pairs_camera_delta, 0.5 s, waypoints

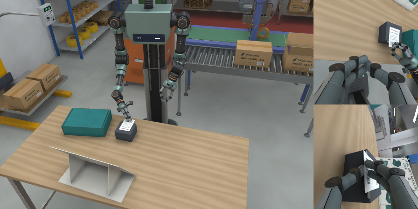R -194 109 1843, 44 73 -51, -15 -50 -85, 0, tips 0 -6 144, 12 5 145, -12 10 146. L 46 -33 1758, -38 86 34, -92 -39 -3, 0, tips 0 5 144, 12 -4 146, -12 -4 146. Base. Camera 1297, -4 -78 -62

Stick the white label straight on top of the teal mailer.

R: position x=+3 y=-23 z=-1 rotation rx=+0.2 ry=+0.0 rz=+0.0 thumb thumb_x=+0 thumb_y=+12 thumb_z=-7 index index_x=+0 index_y=-10 index_z=-4 middle middle_x=+0 middle_y=-11 middle_z=-5 | L: position x=+0 y=+0 z=+0 thumb thumb_x=+0 thumb_y=-2 thumb_z=+0 index index_x=+0 index_y=+1 index_z=-1 middle middle_x=+0 middle_y=+2 middle_z=-1 | base forward=+0 left=+0 turn_left=+0.0
